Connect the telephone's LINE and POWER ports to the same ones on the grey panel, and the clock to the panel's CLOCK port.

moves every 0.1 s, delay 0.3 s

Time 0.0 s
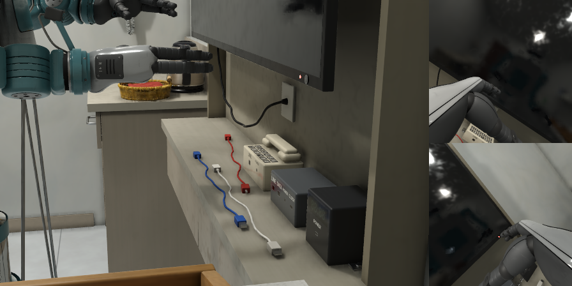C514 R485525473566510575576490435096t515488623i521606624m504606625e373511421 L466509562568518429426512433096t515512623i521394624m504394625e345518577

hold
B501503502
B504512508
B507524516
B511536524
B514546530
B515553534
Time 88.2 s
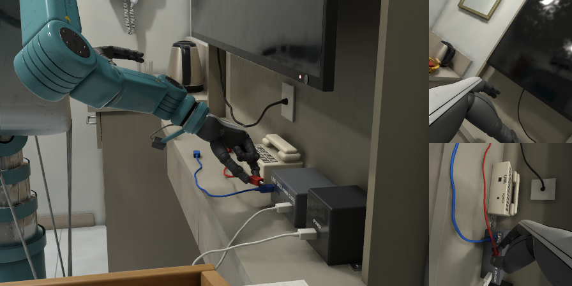C514 R517584513549570448573499568003t515534624i516560625m507544563e441522464 L439545649585518451449512415096t515512623i521394624m504394625e317549631

R500500490500481500500
R500500492500481500500
R501500493500481500500
R501500494500481500500
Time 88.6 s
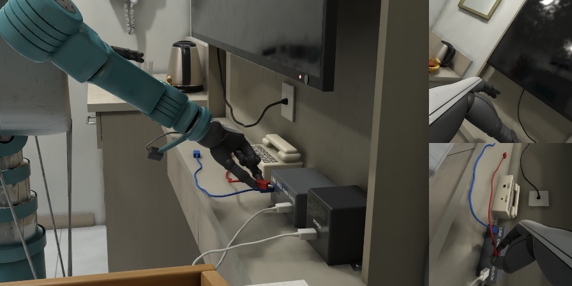C514 R519584506562570465550499586003t515534624i516560625m507544563e438508457 L439545649585518451449512415096t515512623i521394624m504394625e317549631

R501500494500481500500
R501500494500481500500
R502500495500481500500
R502501495500481500500
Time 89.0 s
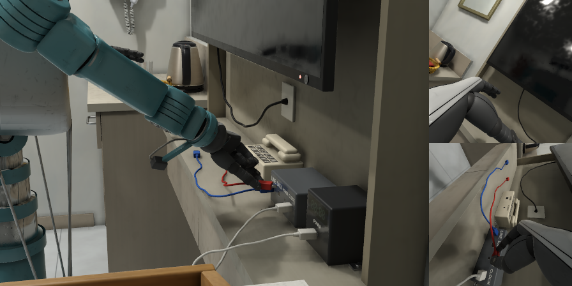C514 R520584503569570483524499597003t515534624i516560625m507544563e434505456 L439545649585518451449512415096t515512623i521394624m504394625e317549631

R502501496500483500500
R503501497500486501500
R503501499500490501500
R502501500500494500500
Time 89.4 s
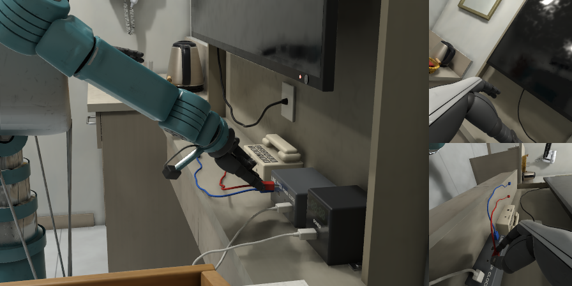C514 R520584501571570505493499600003t515534624i516560625m507544563e436507457 L439545649585518451449512415096t515512623i521394624m504394625e317549631

R501501500500497500500
R500500500
hold
hold
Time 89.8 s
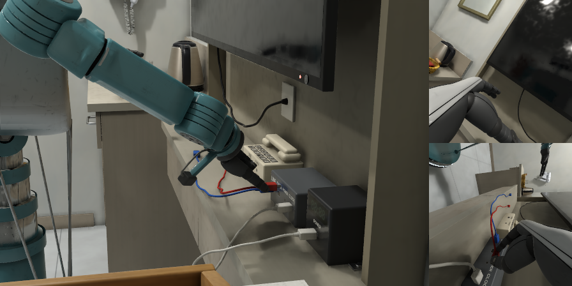C514 R521584501570570514481499598003t515534624i516560625m507544563e438508457 L440545649585518451449512415096t515512623i521394624m504394625e317549631

hold
hold
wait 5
R500504500500499500500
R500508500501498500500
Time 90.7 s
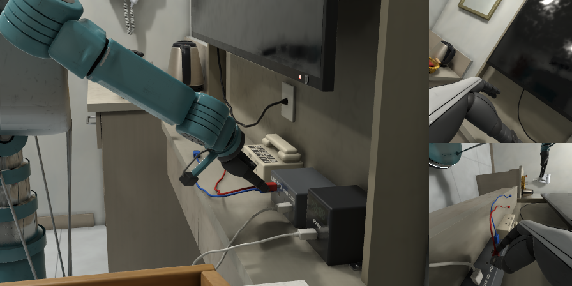C514 R521584501569570515480499598003t515534624i516560625m507544563e439508457 L439545649585518451449512415096t515512623i521394624m504394625e317549631

R501513500502498500500
R502515499503498500500
R502513499503498500500
R503509500501498500500
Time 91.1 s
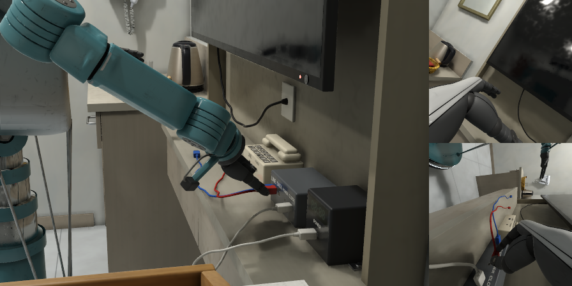C514 R521587501569570517478498598003t515534624i516560625m507544563e439509458 L439545649585518451449512415096t515512623i521394624m504394625e317549631

R503504501
R504501501
R504500501
R504500501
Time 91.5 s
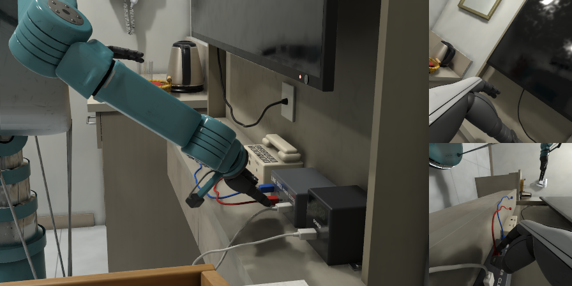C514 R522591501569570521475496597003t515534624i516560625m507544563e441515461 L439545649585518451449512415096t515512623i521394624m504394625e317549631

R504500500
R503500500
hold
hold
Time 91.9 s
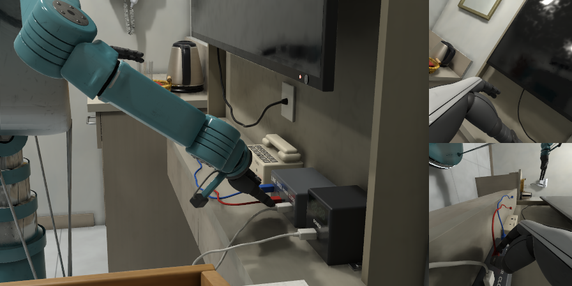C514 R524591502569570521475496597003t516534624i516560625m507544563e443515461 L439545649585518451449512415096t515512623i521394624m504394625e317549631

R502500500500499500500t502526489i505473487m500501500
R503499500t503532485i507467482
R503499501499499500500t503533484i507467482
R503500501499498499500i506466482
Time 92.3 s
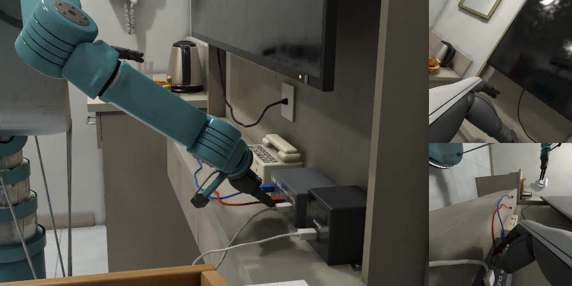C514 R524592502568570521475496597003t516534624i516560625m507544563e443516461 L439545649585518451449512415096t515512623i521394624m504394625e317549631

R505500501t503533484
R507499501
R509498501499499500500
R510499502
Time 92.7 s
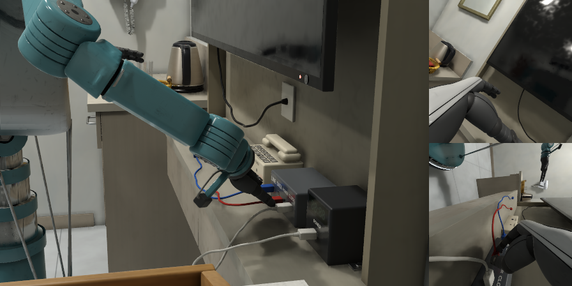C514 R525592502568570522473497596003t516534624i516559625m507545563e444515462 L439545649585518451449512415096t515512623i521394624m504394625e317549631

R509499502
hold
R501499501501501499500
R498500500501502499500
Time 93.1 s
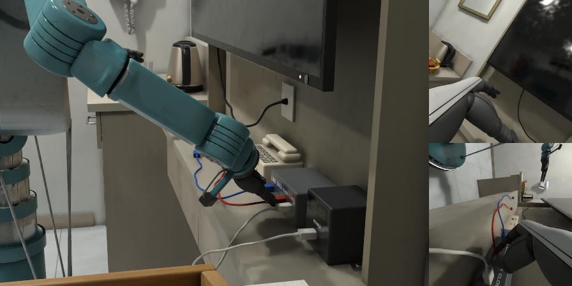C514 R526592502568570522472497596002t516535624i516560625m507545563e446515462 L439544649585518451449512415096t515512623i521394624m504394625e317549631

R497501500
hold
hold
Rt503530487i506468484
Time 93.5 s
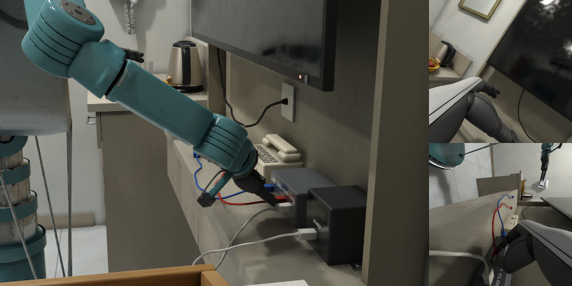C514 R526591502568570521473497596003t516535624i516560625m507545563e445515462 L440545649585518451449512415096t515512623i521394624m504394625e317549631

R498500500t502525490i505473487
Rt502521492i504476489
R498500500t502519493i504479491
Rt502517494i504481492
Rt501516495i502482493
Rt501515495i501483494
Rt501514495i501484494
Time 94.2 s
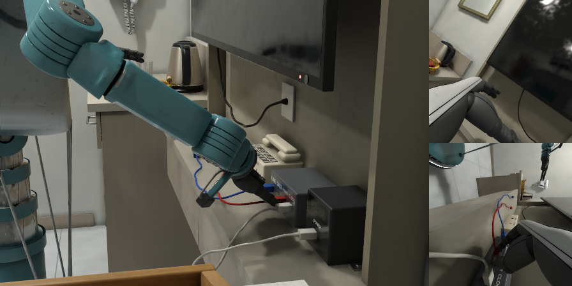C514 R526591502569570521473497596003t515534624i516560625m507545563e445516462 L440545649585518451449512415096t515512623i521394624m504394625e317549631

Rt502514496i503485495
Rt501511497i502489496
Rt500504499i500496499
Rt500499500i499500500
R498500500t500499500i500501500
Rt500498500i500502500
Ri500502500
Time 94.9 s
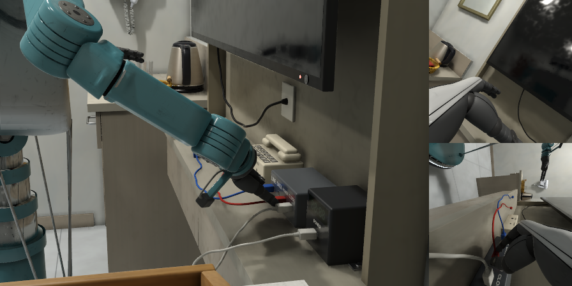C514 R526591502569570521473497596005t515533624i516560626m507545563e445516462 L440545649585518451449512415096t515512623i521394624m504394625e317549631

Rt501497500i500504500
hold
Rm500499503
Rm500498504
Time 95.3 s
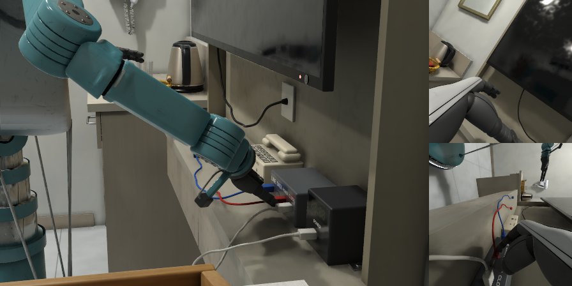C514 R525591502568570521473497596009t514530625i515562626m507545563e444515462 L439545649585518451449512415096t515512623i521394624m504394625e317549631

hold
Rm500499503
R500499500
R500496500t500499500m500500502
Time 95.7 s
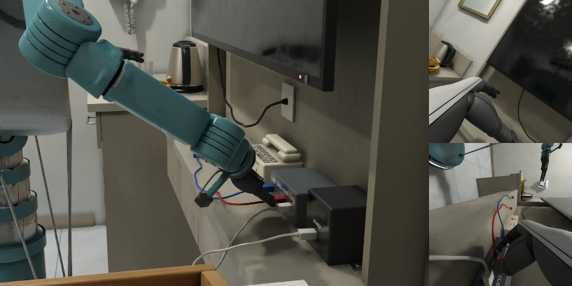C514 R525591502568570521473497596011t515528624i516566626m507544566e444515462 L439545649585518451449512415096t515512623i521394624m504394625e317549631

R499493501
R497490503502502502500m500501502
R494489506503504504500m500500502
R491490511505507506500t500501500m500501503
R489492515507509508500m500500502
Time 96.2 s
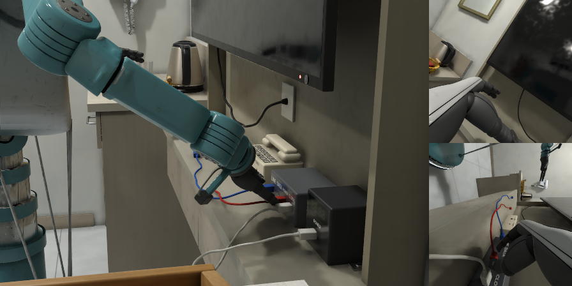C514 R525590502568570521473497596011t515528624i516566626m507543568e444514461 L439545649585518451449512415096t515512623i521394624m504394625e317549631

R488495518509511509500m500500502
R487497520510512511500m499500502
R487498521510512511500m499500502
R487499521510512511500m500500502
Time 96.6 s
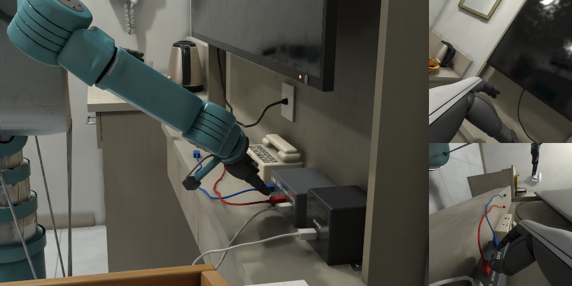C514 R521586506564574520483488598011t515528624i516566626m507544571e441510459 L439545649585518451449512415096t515512623i521394624m504394625e317549631

R487499521510512511500
R487499521510512512500
R488499521510512512500
R489500521510512511500
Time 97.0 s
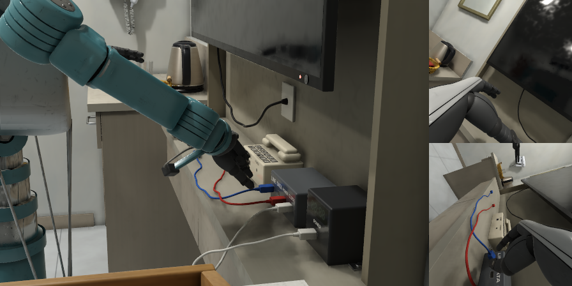C514 R515585515555581520504473596011t515529624i516566626m506543573e438510458 L439545649585518451449512415096t515512623i521394624m504394625e317549631

R490499521510512511500
R491499521510512511500
R491500521510512511500
R492500521510512511500
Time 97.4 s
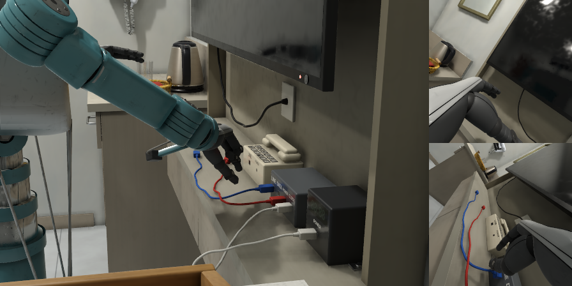C514 R510585524545586523527462589011t515528624i516566626m507543574e436511458 L439545649585518451449512415096t515512623i521394624m504394625e317549631

R493499521510512511500
R493499521510512511500
R494500521510512511500
R495500522510512512500
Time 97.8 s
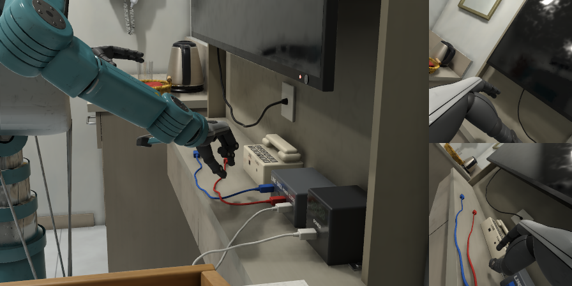C514 R506585533535589529549456576011t515528624i516566626m507543574e434515459 L439545649585518451449512415096t515512623i521394624m504394625e317549631

R496500522510512512500
R497500522510512511500
R498501522510512511500
R499501522510512511500
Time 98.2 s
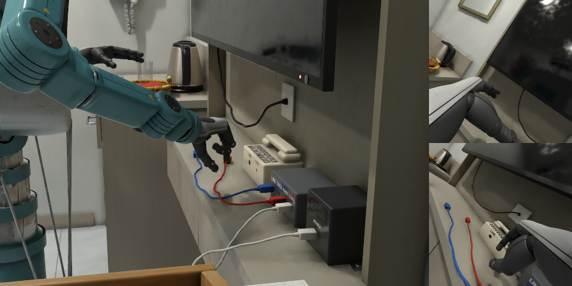C514 R503585543526589537569456558011t515528624i516566626m507543574e432522462 L439545649585518451449512415096t515512623i521394624m504394625e317549631

R499501522510512511500
R500500523510513511500
R501500523510513511500e495523520
R502501523509512512500e497522522
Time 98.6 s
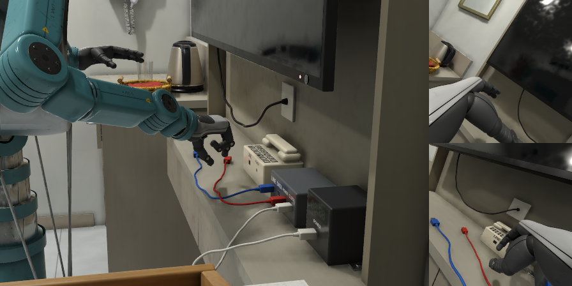C514 R502585553518587546584462538011t515528624i516566626m507543574e429531468 L439545649585518451449512415096t515512623i521394624m504394625e317549631

R502501523509512512500e495523525
R502502523510512511500
R503502523510512511500
R503502523509512511500
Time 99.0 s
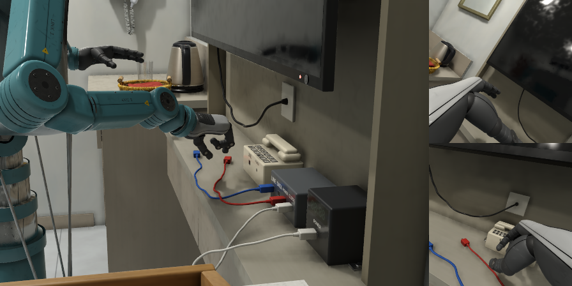C514 R502585564512582556596476514011t515528624i516566626m507543574e426544479 L440544649585518451449512415096t515512623i521394624m504394625e317549631

R503501521508511510500
R502501517507509508500
R502501512506506506500
R502501508504504504500
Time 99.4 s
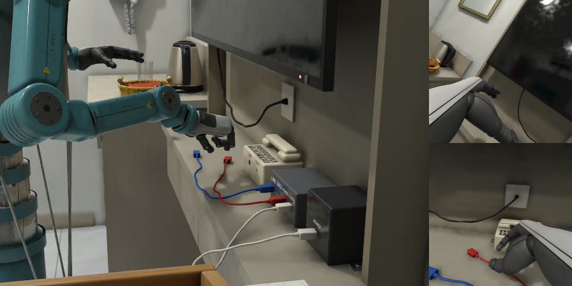C514 R503586573511576564599489496011t515528624i516566626m507543574e424551489 L439545649585518451449512415096t515512623i521394624m504394625e317549631

hold
R500499501500501500500
hold
hold
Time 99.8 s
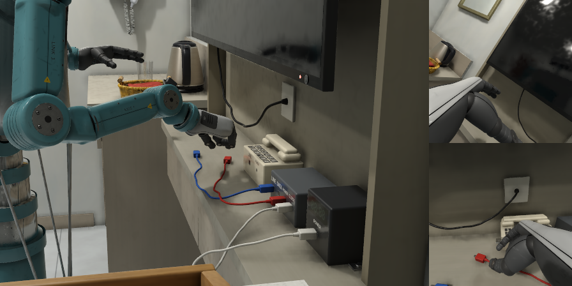C514 R504586579510571570599500486011t515528624i516566626m507543574e422555498 L439545649585518451449512415096t515512623i521394624m504394625e317549631

R501503503t500498500i499502500
R502505507t500497500i499503500
R504508513
R506512517
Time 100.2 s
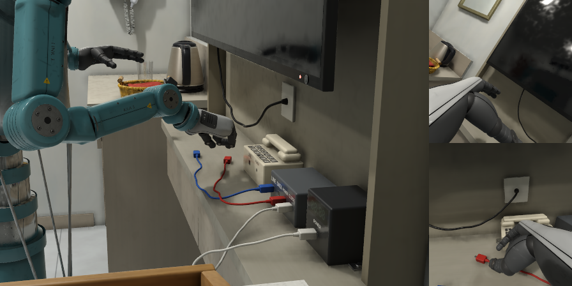C514 R504586580511571570599500485011t515528624i516566626m507543574e421556499 L439545649585518451449512415096t515512623i521394624m504394625e317549631

R506514519500501500500
R505514518
R503514513
R503513507
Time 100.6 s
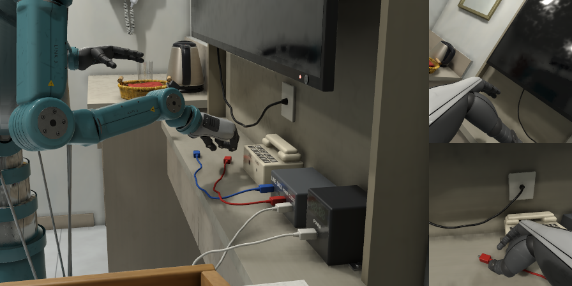C514 R505589585511571570599500485015t515526624i515568626m507543574e423558504 L439545649585518451449512415096t515512623i521394624m504394625e317549631

R501512503
R500509501
R500506500
R501504499
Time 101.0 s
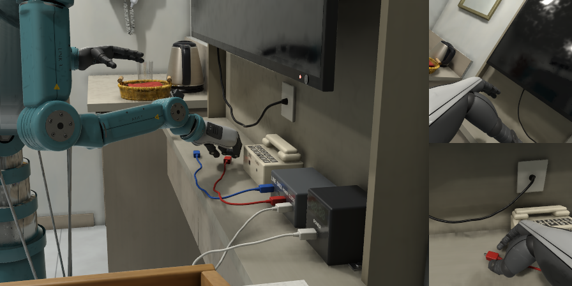C514 R507595590511571570599500484015t515526624i515568626m507543574e424560511 L439545649585518451449512415096t515512623i521394624m504394625e317549631

hold
R500502499
hold
hold
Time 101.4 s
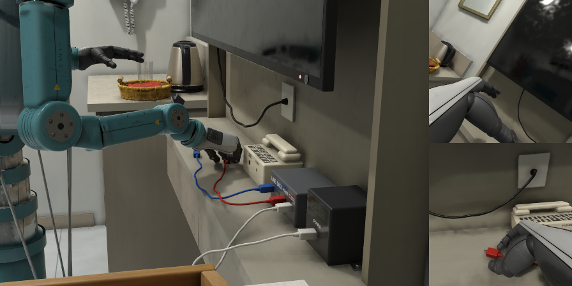C514 R507598591511571570599500484015t515525625i515568626m507543574e423560512 L439545649585518451449512415096t515512623i521394624m504394625e317549631

R500501499500500501500t499506500i500494500
hold
R499500499t499506500i500493500
Rt500505500i501492500
Rt500505500i501493500
R500500501t500501499i501497499
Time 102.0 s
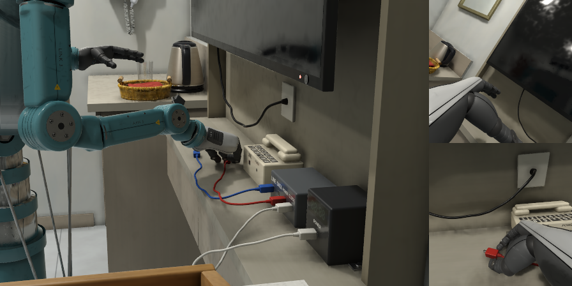C514 R507598590511571570599500484010t515529625i515565626m507543574e424560511 L439545649585518451449512415096t515512623i521394624m504394625e317549631

Rt500507498i501491497m500500499
Rt501513496i502486495m500500497
R500497501t500509497i501491497
R500493500m500500497
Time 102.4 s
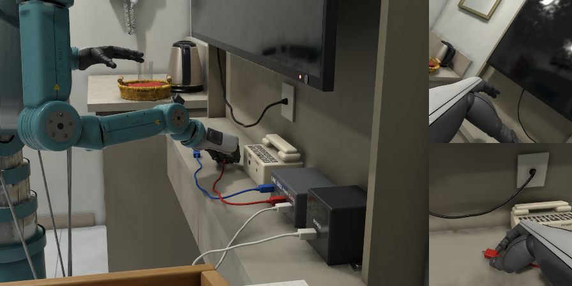C514 R507598590511571570599500484005t515532625i516560627m507543574e423560511 L439545649585518451449512415096t515512623i521394624m504394625e317549631

R498486497500501499500t501509497m500500497
R495480493500503499500m500500497e493499493
R493475489500506500500e492498490
R493474485500509500500m500500497e488497492
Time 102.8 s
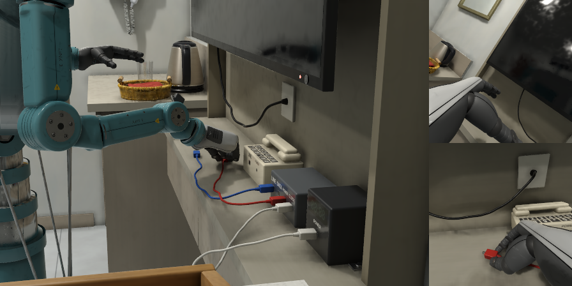C514 R507597591511571570599500484004t515532624i516559626m507543571e423560511 L439545649585518451449512415096t515512623i521394624m504394625e317549631

R494479483500513500500e484498498
R496485481500515500500t501510497i502490496m500500497e483499502
R499492480500517500500t501512497i502488496m500500497e486500502
R502496479500519500500t501510498i501490497m500500497e491500502
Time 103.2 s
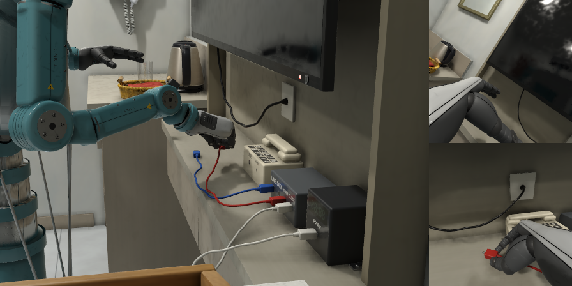C514 R505587586517571569597500476004t515532624i516559626m507544568e420559508 L440545649585518451449512415096t515512623i521394624m504394625e317549631

R503498479500519500500t501509498i501492498e495500502
R503498479500519500500m500501498e499500501
R502499480500519500500e502500500
R503498480500519500500t501508498e506500500
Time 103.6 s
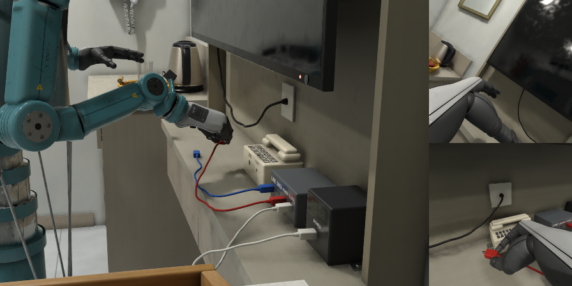C514 R505583577533571562588500453004t515532624i516559626m507544565e414559509 L439545649585518451449512415096t515512623i521394624m504394625e318549631

R503498480500519500500e510501500
R503498480500519500500e513501500
R503498480500519500500e515501501
R504498480500519500500e512502505
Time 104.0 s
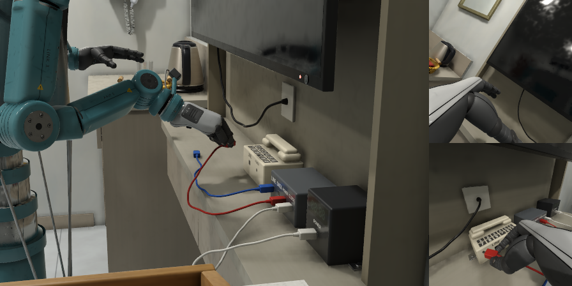C514 R506582568549571551572500430005t515532624i516560626m507545563e414559508 L439544649585518451449512415096t515512623i521394624m504394625e317549631

R503500481499519501500e511503508
R503501482500518501500e511502509
R504504484500515500500t502509497i502490497e508502508
R504508487500513500500i501491497e509501505
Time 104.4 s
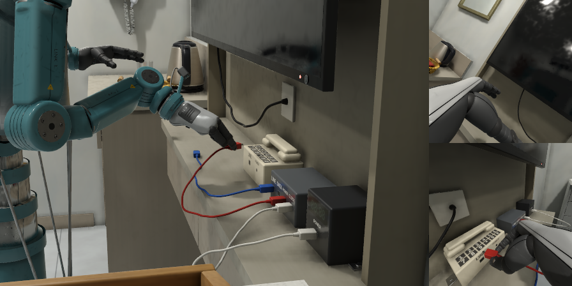C514 R508581557563570533546500411005t515532624i516560626m507545563e421559510 L439545649585518451449512415096t515512623i521394624m504394625e317549631

R503514490499509500500t501508498e511500500
R503517493499506500500e508500499
R502518496500504500500
R502515497500503500500
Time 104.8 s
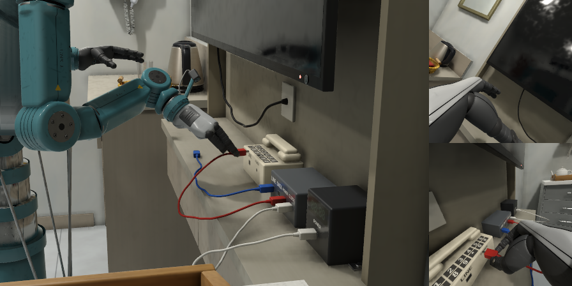C514 R510583551568571520528500404005t516532624i516560626m507545563e423560512 L439545649585518451449512415096t515512623i521394624m504394625e317549631

R502511498
R501508499500501501500
hold
hold
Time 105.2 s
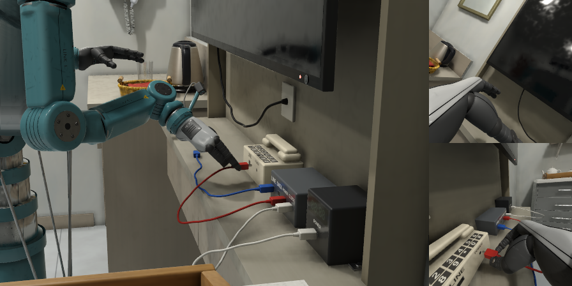C514 R511590548570570515521500402005t516532624i516559626m507545563e425560512 L439545649585518451449512415096t515512623i521394624m504394625e318549631

R500500500
hold
hold
hold
hold
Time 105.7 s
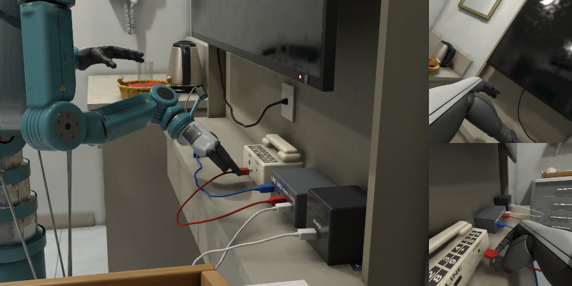C514 R511592548569571514520500402005t516532624i516559626m507545563e425560513 L439545649585518451449512415096t515512623i521394624m504394625e318549631

R501499500502498500500
R502499500503497500500
R503499499502497499500
R504500499501498500500
R504500500501499500500
R504499501
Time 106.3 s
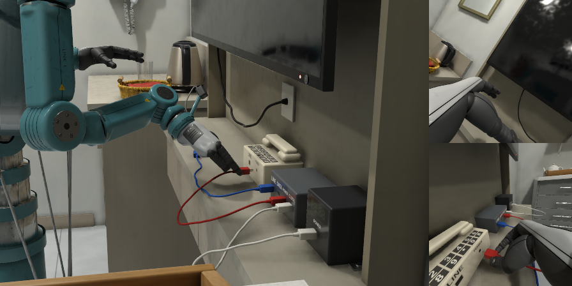C514 R512591548569571517522502403005t516532624i516559626m507545563e425560511 L439545649585518451449512415096t515512623i521394624m504394625e318549631

R504500501
R504500501
R503500501
R503500501t501510497
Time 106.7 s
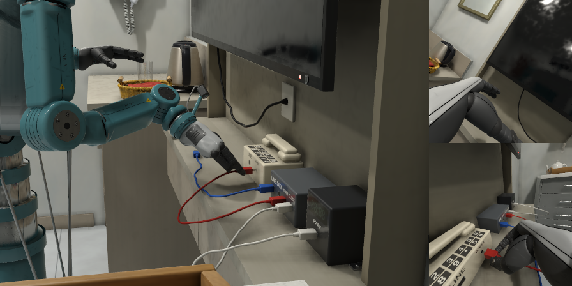C514 R513591548569570519524503403005t516532624i516559626m507545563e426560510 L439545649585518451449512415096t515512623i521394624m504394625e318549631

Rt502512497i502489497
Rt502514496i502487496
Rt503515496i503485495
Rt503516495i503483494
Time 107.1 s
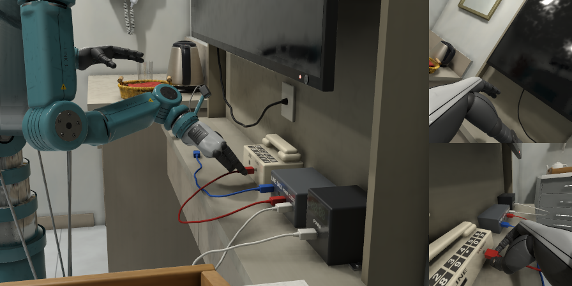C514 R514591548569570519524503403005t515532624i516559626m507545563e426560511 L439545649585518451449512415096t515512623i521394624m504394625e317549631

Rt504521492i504478490
R502500501501501500500t505531485i506468483m500500501
R503500501502502500500t506533484i507466482
R503500501502502500500t506534484i507466482
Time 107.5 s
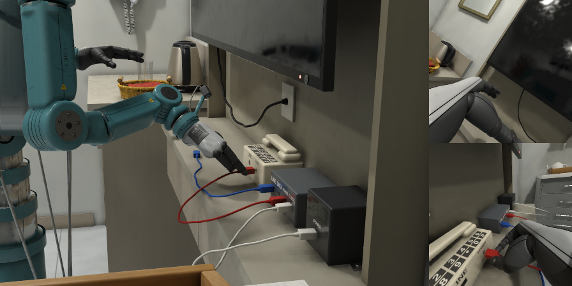C514 R514591548569570519524503403004t515533624i516560626m507545563e426560511 L439545649585518451449512415096t515512623i521394624m504394625e318549631

R503499502502502500500
R505499503502502500500m500500499
R507499503502502500500
R508499503501502500500
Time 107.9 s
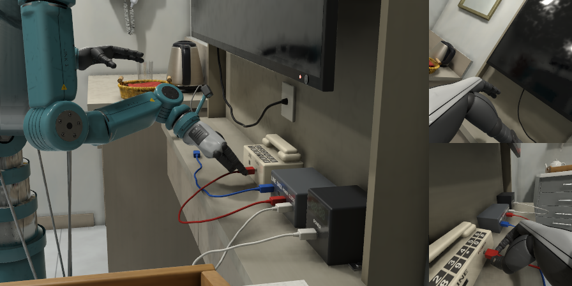C514 R515591549569570519522505403003t515534624i516559625m507545563e426560512 L439545649585518451449512415096t515512623i521394624m504394625e318549631

R509500504
R509500504501500499500
hold
R501500500499498499500e502498495
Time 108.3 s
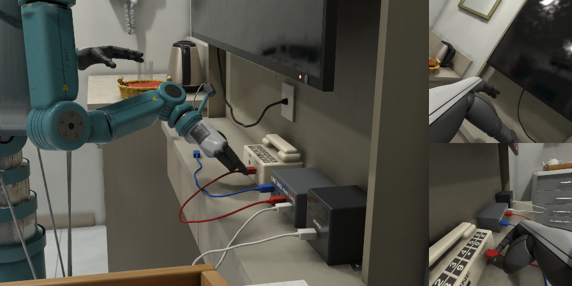C514 R515591549569571518519507402003t514534624i516559626m507545563e427560514 L439544649585518451449512415096t515512623i521394624m504394625e317549631

R498500499498497499500e500498491
R498500499
Rt505531486i507468484
R499499500500499500500t504524490i505475489m500501499
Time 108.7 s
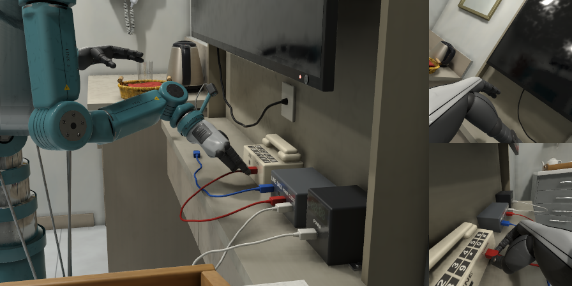C514 R516591549569570518519507402003t515534624i516559626m507545563e428560514 L439544649585518451449512415096t515512623i521394624m504394625e317549631

Rt503523491i504477490
Rt503525490i505474489
Rt503524490i504475489m500500501
R499499500t502523491i502476489
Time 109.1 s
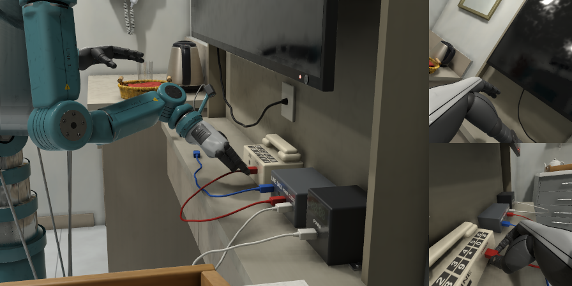C514 R516591549569570519521506402004t516534624i516559626m507545562e428560512 L440545649585518451449512415096t515512623i521394624m504394625e318549631

R498500500t502520493i503479491
Rt501518494i501480492
R499499500t500516495i499482493
Rt500516495i500483494
